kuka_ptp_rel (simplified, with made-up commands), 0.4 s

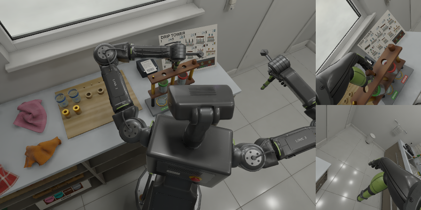R joints 113 61 -97 106 -113 104 -88, 489 -373 1134, -1 1 -100, 58 -82 -1, 96, tips 15 -12 123, 21 106 124, 4 106 125, -13 107 122, -28 104 102. L joints 118 37 -98 114 76 -90 90, 478 131 1147, 1 1 -100, -97 -26 -2, 14, tips 15 -30 124, 24 -57 125, 6 -62 125, -10 -42 56, -22 -42 51. Torso joints 455. Base. Camera -262 68 1941, 51 10 -85, 23 -97 3

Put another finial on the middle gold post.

L: PTP_REL {A1 -0.42, A2 -0.09, A3 -0.21, A4 0.30, A5 -0.48, A6 0.17, A7 0.49}
L: GRIP(0.1)
